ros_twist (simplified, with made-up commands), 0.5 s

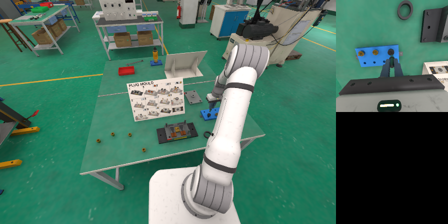R 584 -229 937, 1 0 -100, -13 99 -1, 11. Base. Camera 1 144 1601, 64 -5 -76, -8 -100 0

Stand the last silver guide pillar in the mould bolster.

twist: {linear: {x: -0.107, y: 0.208, z: 0.013}, angular: {x: 0.00, y: 0.00, z: 0.00}}
gripper: {position: 0.000}
cmd_vel: {linear: {x: 0.000, y: 0.000}, angular: {z: 0.000}}
